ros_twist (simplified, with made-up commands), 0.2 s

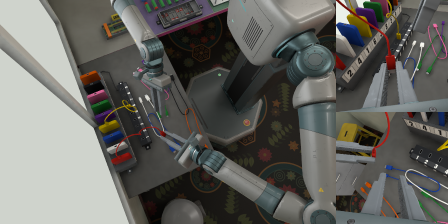R 505 82 202, 18 60 -78, 36 -78 -51, 25. L 526 187 172, 40 -72 -57, -87 -48 0, 16. Base. Camera 609 388 1226, -12 -27 -96, -91 42 0

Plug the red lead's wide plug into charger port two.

right_twist: {linear: {x: -0.062, y: 0.002, z: -0.076}, angular: {x: 0.18, y: 0.08, z: 0.15}}
right_gripper: {position: 0.025}
left_twist: {linear: {x: -0.047, y: -0.130, z: -0.077}, angular: {x: 0.00, y: 0.00, z: 0.00}}
left_gripper: {position: 0.000}
cmd_vel: {linear: {x: 0.000, y: 0.000}, angular: {z: 0.00}}
